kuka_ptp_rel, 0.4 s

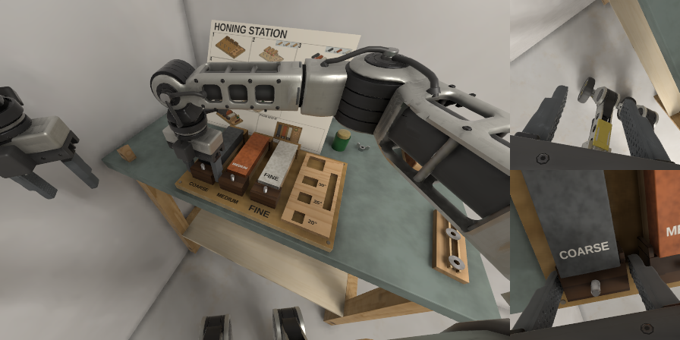R joints 90 -3 -93 74 -89 88 -74, 429 90 41, 0 -1 -100, -49 -87 1, 69. L joints 124 74 -116 123 -79 91 -119, 350 309 112, 0 0 -100, 26 -97 0, 58. Torso joints 392. Base. Head -5 48. Camera 118 -7 383, 66 -6 -75, -9 -100 0

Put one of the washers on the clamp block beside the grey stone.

R: PTP_REL {A1 1.86, A2 0.11, A3 1.48, A4 0.20, A5 1.38, A6 1.83, A7 0.07}
R: GRIP(73.8)
L: PTP_REL {A1 0.02, A2 0.05, A3 0.00, A4 0.08, A5 -0.02, A6 0.01, A7 0.03}
